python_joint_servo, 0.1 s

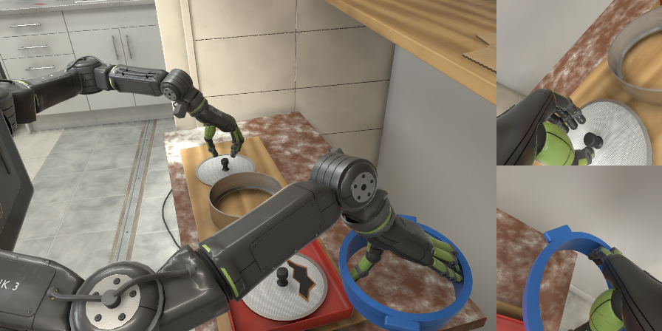R joints 84 31 -67 53 -124 72 -150, 696 -291 127, -5 1 -100, 98 -18 -5, 96, tips 13 -14 119, 21 130 107, 3 131 108, -12 132 104, -30 123 86. L joints 77 61 -79 103 65 -59 32, 542 269 69, 0 1 -100, -97 25 0, 33, tips 15 -23 124, 21 -71 125, 4 -71 126, -12 -71 122, -28 -73 109. Torso joints 257. Base. Camera 395 -653 612, 19 82 -54, 97 -26 -5
right.servo_j([1.460, 0.538, -1.168, 0.925, -2.157, 1.265, -2.615])
right.gripper.move(0.096)
right.move_thumb(0.013, -0.014, 0.119)
right.move_index(0.021, 0.130, 0.107)
right.move_middle(0.003, 0.131, 0.108)
right.move_ring(-0.012, 0.132, 0.104)
right.move_little(-0.030, 0.123, 0.086)
left.servo_j([1.352, 1.060, -1.384, 1.794, 1.130, -1.025, 0.558])
left.gripper.move(0.033)
left.move_thumb(0.015, -0.023, 0.124)
left.move_index(0.021, -0.071, 0.125)
left.move_middle(0.004, -0.071, 0.126)
left.move_ring(-0.012, -0.071, 0.122)
left.move_little(-0.028, -0.073, 0.109)
torso.move(0.257)
base.move(0.000, 0.000, 0.000)

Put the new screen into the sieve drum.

right.move_thumb(0.025, -0.057, 0.079)
right.move_middle(0.001, 0.150, 0.092)
right.move_ring(-0.014, 0.147, 0.090)
right.move_little(-0.033, 0.130, 0.076)
left.servo_j([1.317, 1.057, -1.393, 1.789, 1.098, -0.992, 0.571])
left.gripper.move(0.034)
left.move_little(-0.028, -0.074, 0.109)
